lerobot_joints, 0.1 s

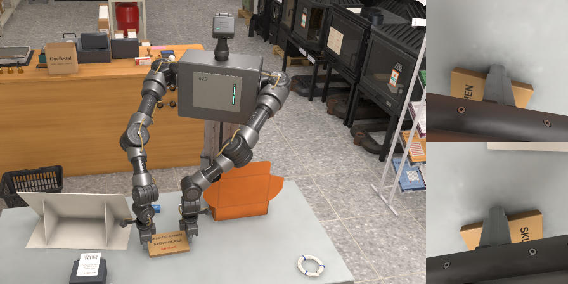R joints 69 7 -122 44 -53 9 20, 573 -198 835, -5 -2 -100, -89 -44 5, 0. L joints 66 -15 -124 44 -55 5 93, 490 -27 834, -5 -3 -100, 89 45 -6, 0. Torso joints 929. Base. Camera 1811 289 2162, -84 -15 -52, -20 98 4
{"right_j1.pos": 68.9, "right_j2.pos": 6.8, "right_j3.pos": -122.5, "right_j4.pos": 44.2, "right_j5.pos": -53.2, "right_j6.pos": 8.8, "right_j7.pos": 19.7, "right_grip.pos": 0, "left_j1.pos": 66.0, "left_j2.pos": -14.9, "left_j3.pos": -123.6, "left_j4.pos": 44.2, "left_j5.pos": -54.8, "left_j6.pos": 4.7, "left_j7.pos": 93.2, "left_grip.pos": 0, "t1.pos": 928.8, "forward.pos": 0.0, "left.pos": 0.0, "turn_left.pos": 0.0}

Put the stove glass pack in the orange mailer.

{"right_j1.pos": 71.9, "right_j2.pos": 9.2, "right_j3.pos": -120.8, "right_j4.pos": 51.4, "right_j5.pos": -54.9, "right_j6.pos": 7.1, "right_j7.pos": 22.1, "right_grip.pos": 0, "left_j1.pos": 68.9, "left_j2.pos": -12.9, "left_j3.pos": -120.8, "left_j4.pos": 50.6, "left_j5.pos": -56.2, "left_j6.pos": 2.3, "left_j7.pos": 95.7, "left_grip.pos": 0, "t1.pos": 929.1, "forward.pos": 0.0, "left.pos": 0.0, "turn_left.pos": 0.0}
